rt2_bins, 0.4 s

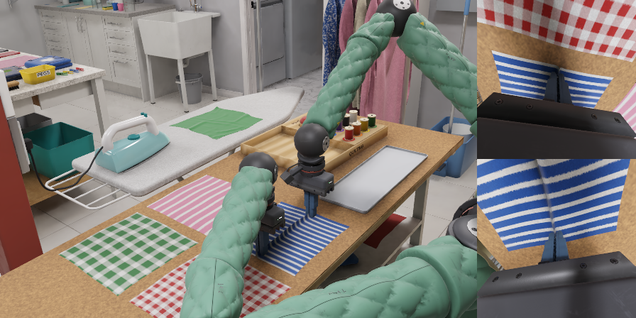R 524 84 13, 0 0 -100, 100 -6 0, 2. L 537 295 13, 0 0 -100, 100 -6 0, 2. Base. Camera -46 1071 706, 58 -70 -42, -79 -61 -5

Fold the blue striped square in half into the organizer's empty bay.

0 128 128 142 128 128 128 243 128 128 142 128 128 128 243 128 128 128
